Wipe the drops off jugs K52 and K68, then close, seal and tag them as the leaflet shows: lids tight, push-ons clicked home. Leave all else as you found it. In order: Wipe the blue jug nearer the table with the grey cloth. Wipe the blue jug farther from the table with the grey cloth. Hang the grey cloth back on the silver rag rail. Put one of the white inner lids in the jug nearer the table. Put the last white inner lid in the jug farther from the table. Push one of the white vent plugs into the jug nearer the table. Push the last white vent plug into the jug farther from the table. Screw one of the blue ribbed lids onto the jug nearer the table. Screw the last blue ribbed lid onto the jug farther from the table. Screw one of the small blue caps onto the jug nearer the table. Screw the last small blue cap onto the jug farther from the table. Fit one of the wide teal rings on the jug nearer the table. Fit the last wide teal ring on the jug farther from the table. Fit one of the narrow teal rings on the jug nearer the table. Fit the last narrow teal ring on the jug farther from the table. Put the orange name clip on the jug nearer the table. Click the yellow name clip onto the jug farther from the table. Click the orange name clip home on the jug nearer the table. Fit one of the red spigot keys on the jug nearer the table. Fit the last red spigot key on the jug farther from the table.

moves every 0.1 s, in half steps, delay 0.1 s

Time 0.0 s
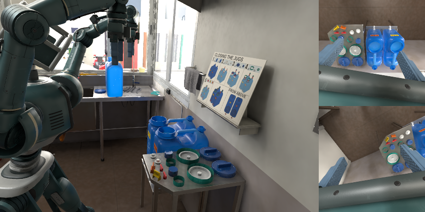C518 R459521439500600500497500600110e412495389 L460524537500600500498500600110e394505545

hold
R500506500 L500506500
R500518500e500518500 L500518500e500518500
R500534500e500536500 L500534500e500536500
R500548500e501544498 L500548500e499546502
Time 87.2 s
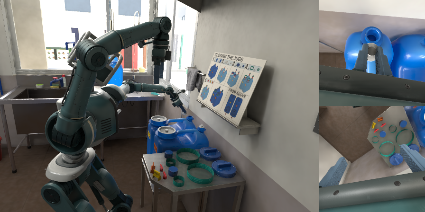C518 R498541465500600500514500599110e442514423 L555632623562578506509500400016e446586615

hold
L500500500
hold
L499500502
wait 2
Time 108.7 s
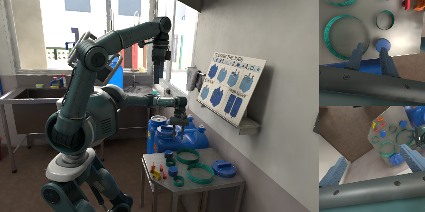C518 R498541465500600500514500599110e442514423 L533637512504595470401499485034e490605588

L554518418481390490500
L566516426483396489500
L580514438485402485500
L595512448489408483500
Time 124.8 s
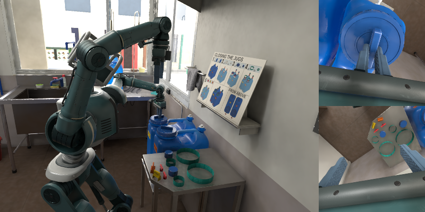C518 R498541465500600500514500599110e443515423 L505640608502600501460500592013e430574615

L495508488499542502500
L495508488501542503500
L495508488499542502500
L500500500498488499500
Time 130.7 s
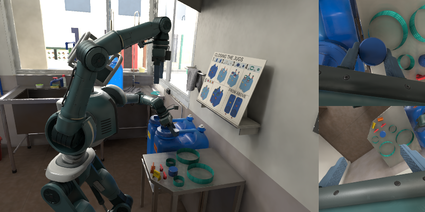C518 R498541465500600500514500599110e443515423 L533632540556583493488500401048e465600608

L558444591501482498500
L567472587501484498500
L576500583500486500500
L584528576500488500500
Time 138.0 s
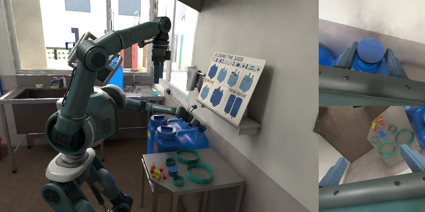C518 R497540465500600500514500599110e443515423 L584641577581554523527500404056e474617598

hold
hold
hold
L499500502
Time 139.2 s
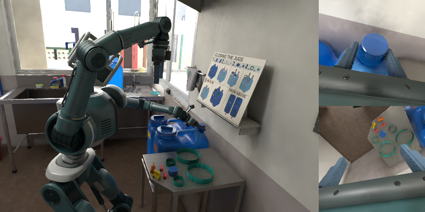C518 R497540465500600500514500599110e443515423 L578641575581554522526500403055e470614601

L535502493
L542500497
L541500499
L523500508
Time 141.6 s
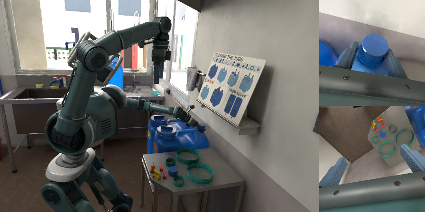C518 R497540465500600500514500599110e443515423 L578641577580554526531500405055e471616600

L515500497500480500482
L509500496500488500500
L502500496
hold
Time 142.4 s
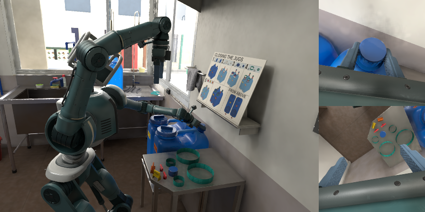C518 R497540465500600500514500599110e443515423 L581641577578554531537500407048e473617598

L505502491500550500500
L503502490500546500500
L503502490500534500500
L504502493500520500500
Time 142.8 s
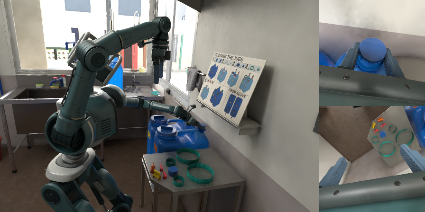C518 R497540465500600500514500599110e443515423 L581641576584554506508500400048e467610605

L504502493
hold
hold
L500500500500500500500
hold
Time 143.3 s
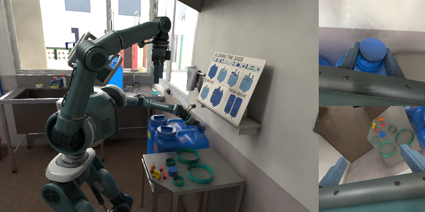C518 R497540465500600500514500599110e443515423 L581641576584554502502500400048e466610605

hold
hold
L501500498500500500510
L501500498500500500507
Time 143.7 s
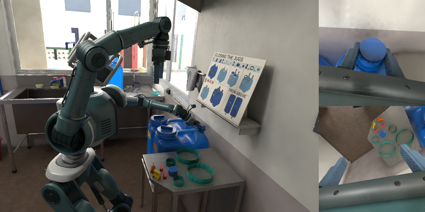C518 R498541465500600500514500599110e443515423 L581641576584554502502500400052e466610605

hold
hold
L498502499500496500500
L494502499500482500500
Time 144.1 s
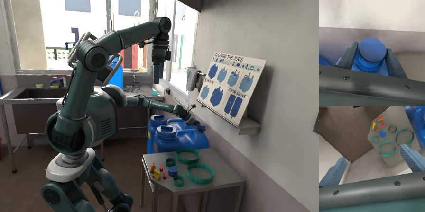C518 R498541465500600500514500599110e443515423 L581641576584554503504500400055e466610605

L488502498500470500500
L487500500500468500500
L489498499500474500500
L496498491500486500500
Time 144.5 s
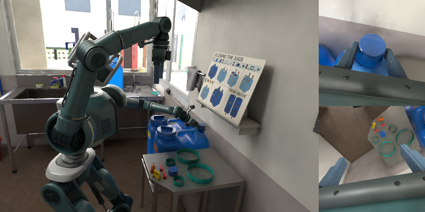C518 R498541465500600500514500599110e443515423 L578641576582554520524499403055e468614602

L508500489
L525500495
L537500499
L544500503500502500500
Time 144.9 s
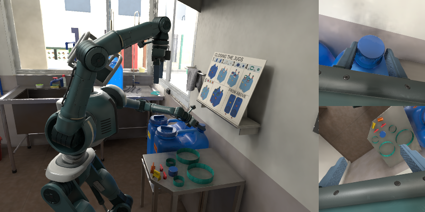C518 R497540465500600500514500599110e443515423 L582641576581554523527500404056e472616599

L539500507
L520502517
L496502521
L477500513
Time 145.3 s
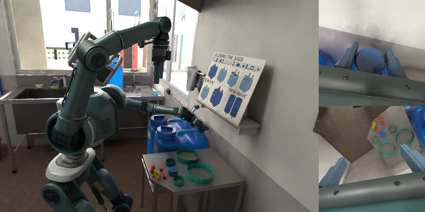C518 R498541465500600500514500599110e443515423 L586642579581554522526500403056e473616598

L464498499
L457500496
L458500489
L481498481
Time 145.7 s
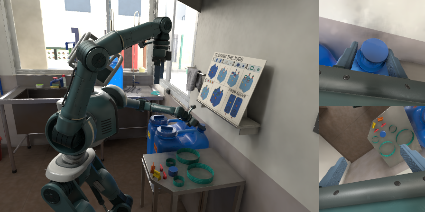C518 R498541465500600500514500599110e443515423 L579641577581554522526500403055e469615602

L505500478
L525500486
L536502501
L544500503
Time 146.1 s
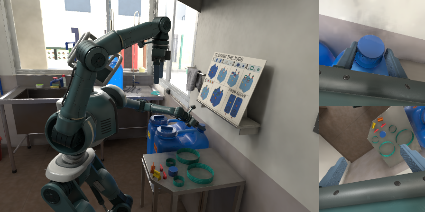C518 R497540465501600500514500599110e443515423 L581641576581554523527500404056e472617599

L539502507
L522502518
L500502522
L477500513e476482524
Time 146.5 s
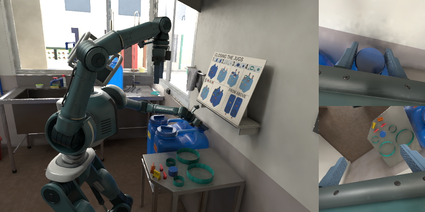C518 R498541465500600500514500599110e443515423 L586641579581554522526500403056e473617598

L462500498
L453500496
L462500496500496500500
L485498499500486500500
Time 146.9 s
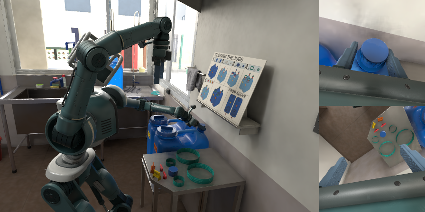C518 R498541465500600500514500599110e443515423 L579642577581554522527499404056e469614602

L504498500500478500500
L512498502502476501500
L513500500500480500482
hold
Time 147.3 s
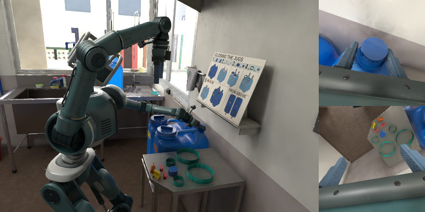C518 R498541465500600500514500599110e443515423 L581641577577554535541500409051e474618597

hold
hold
L502500501500504500500
L503500499500516500500
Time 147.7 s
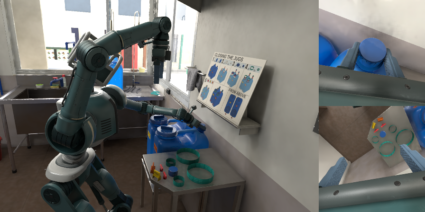C518 R498541465500600500514500599110e443515423 L581641577577554535541499409048e474619596

L503500499500530500500
L503502495500548500500
L501502494500554500500
L499502493500548500500
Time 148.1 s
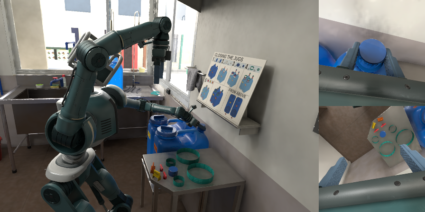C518 R497540465500600500514499599110e443515423 L582641577583554515518499402048e469614602

L498502495500536500500
L497502496500524500500
hold
hold
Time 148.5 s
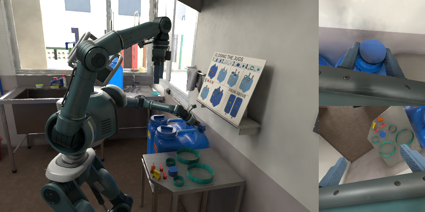C518 R498541465500600500514499599110e443515423 L582641576584554504506499400048e467611604

L499502497500508500510
L502502496500508500509
hold
L496498498500506500500
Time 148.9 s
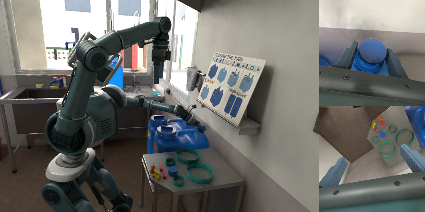C518 R498541465500600500514500599110e443515423 L582642576584554503503499400057e467611604

L470488498
L441480496500504500505
L415470485500508500500
L406468464499518502500
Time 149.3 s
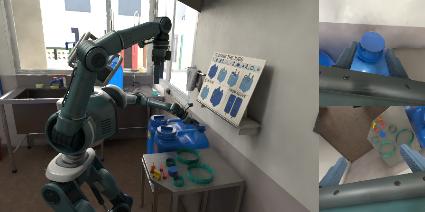C518 R498541465500600500514500599110e443515423 L571638575584554500500500400062e459603610

L416472424500538504500
L432480388501558507500
L440486369503568508500
L442488366503568508500
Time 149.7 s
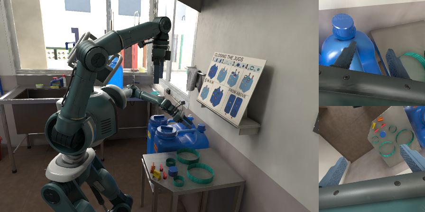C518 R498541465500600500514500599110e443515423 L555633554576558471464500407062e452594613

L441492367503564506500
L440498369502558505500
L440508374503550504500e542538479
L441516376503542504500e548546473
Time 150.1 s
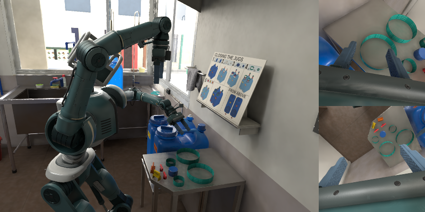C518 R498541465500600500514500599110e443515423 L542633527556561444429500429062e459600611

L443526380503530504500
L444534383502522501500
L445540385500518500500
L447544386500514500500
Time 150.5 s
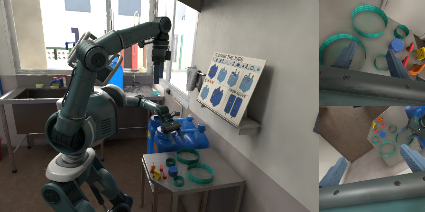C518 R498541465500600500514500599110e443514423 L530640502544563436417500444062e469614602

L451546391502510501500
L457544401502510501500
L476546429
L495546459e510532469
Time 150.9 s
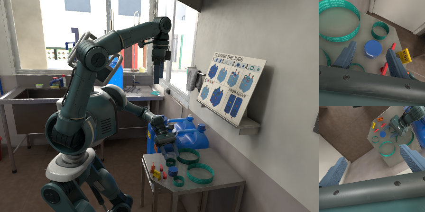C518 R498541465500600500514500599110e443514423 L522650482539564434414501450062e476629588

L502530483
L502510496
hold
hold
hold
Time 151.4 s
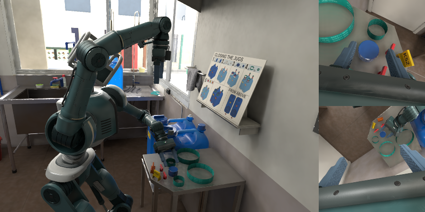C518 R498541465500600500514500599110e443515423 L522653479539564434414500450062e477631586

hold
L505522494
L511542488
L513552484499502502500
L510546485
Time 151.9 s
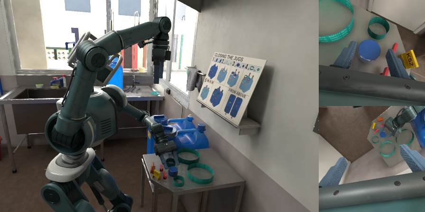C518 R498541465500600500514500599110e443515423 L524659478539564433413500450062e476634584

L506530492
L502514496500500500475
L501504498
hold
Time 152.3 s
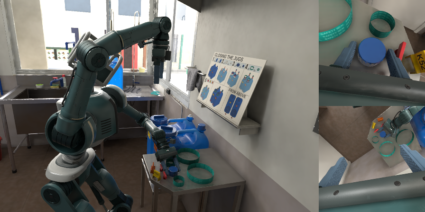C518 R498541465500600500514500599110e443515423 L525665476538564433413499451062e476635582

L500502500
hold
hold
hold
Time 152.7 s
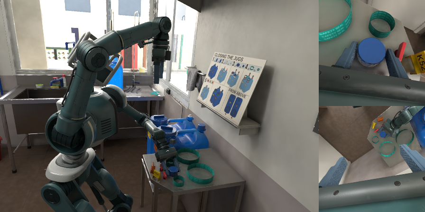C518 R498541465500600500514500599110e443515423 L525665476538564433413499450050e476636582

hold
hold
L500470500
L502438505500498500500
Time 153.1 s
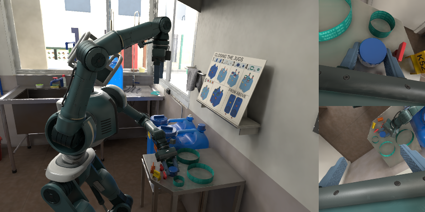C518 R498541465500600500514500599110e443515423 L525665476538564433413499450048e476635582

L505412521501494498500
L509406543500490500500
L517410572500484500500e497440553
L522420595500480500500
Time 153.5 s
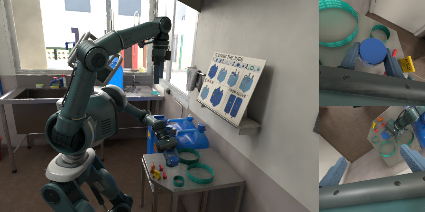C518 R498541465500600500514500599110e443515423 L526646483542564435416500446048e478626589

L523430607500476500500
L523438611500474500500
L524450614500474500500
L525460617500474500500
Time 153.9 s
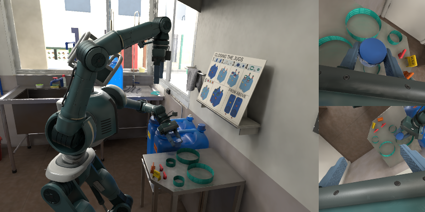C518 R498541465500600500514499599110e443515423 L531631506553564444427500431048e468611604

L525474621500474500500
L524484626500472500500
L525496628501470498500
L526504631501470498500
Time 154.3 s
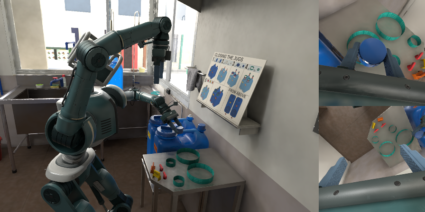C518 R498541465500600500514499599110e443515423 L536626532563564455443499418048e451591614

L526508631502472501500
L525508633502470501500e453432500
L525508633500470500500e461450497
L525508633500470500500e471462496
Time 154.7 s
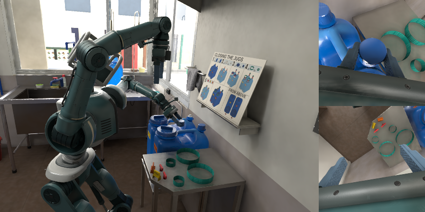C518 R498541465500600500514500599110e443515423 L542628560571564471462500408048e440575615

L523508634502470501500e479474496
L523508634502470501500e486482497
L523506634501470498500
L523510632500470500500
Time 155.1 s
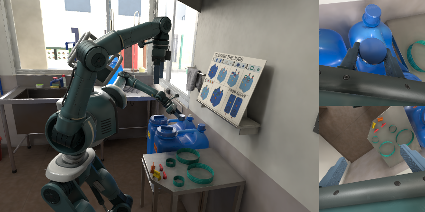C518 R498541465500600500514500599110e443515423 L547629588576564487483500401048e437570614

L522508631502470501500
L521508624502472501500
L515506600500478500500
L512504572500484500500
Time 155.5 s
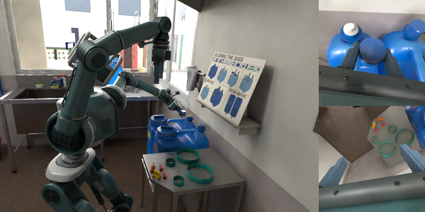C518 R498541465500600500514500599110e443515423 L552631615577564503503500400048e438573614

L506502537
L502500513
L499500502500498500500
hold
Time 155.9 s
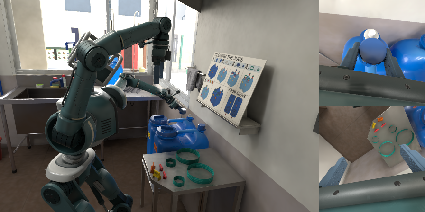C518 R498541465500600500514500599110e443515423 L553631622577564507509500400048e439574614

hold
L521500502
L541500503
L555500504
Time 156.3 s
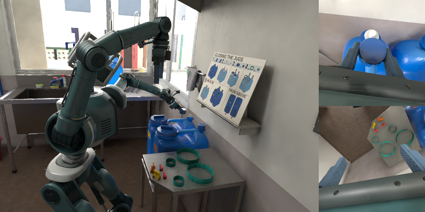C518 R497540465500600500514500599110e443515423 L555631623577564507509500400048e442578615

L555498506
L551500506
L541502503
L526512502
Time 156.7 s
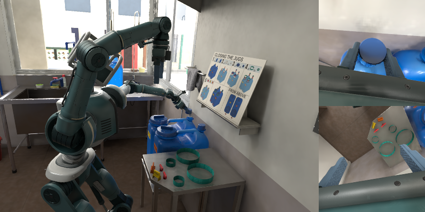C518 R498541465500600500514500599110e443515423 L566631624576564507509500400048e451591614

L508522502
L500530500
L498530499
L500530500
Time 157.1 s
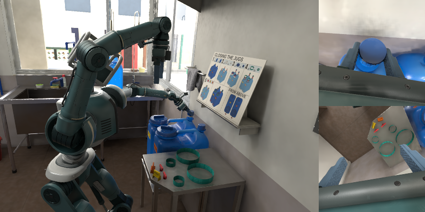C518 R498541465500600500514500599110e443515423 L568636624577564507509500400048e452593613

L500526500
L498520499
hold
hold
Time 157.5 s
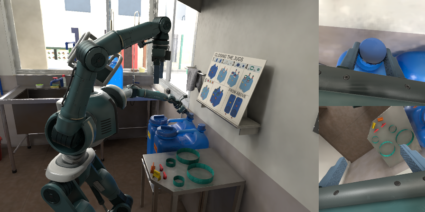C518 R497540465500600500514500599110e443515423 L568640624577564507509500400048e452594613

L502506496501520503500
L501508494501540503500
L502508492501548503500
L502508492501544503510
